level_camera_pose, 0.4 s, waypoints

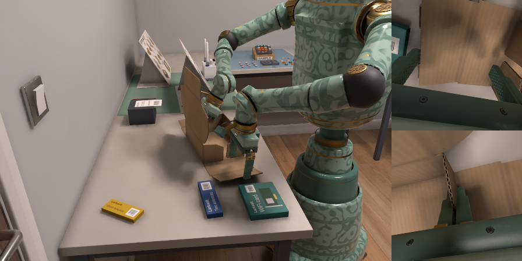R -18 547 1152, -54 83 -15, -27 -1 96, 2. L 117 528 858, -8 99 8, -25 -10 96, 110. Base. Camera 1370, -2 43 90, 100 4 0
R496637538446583485473499596002 L529632465492599508475490596110 B500500500

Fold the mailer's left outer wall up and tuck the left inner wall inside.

R496638538445582484471499596000 L526626469495599515473484595110
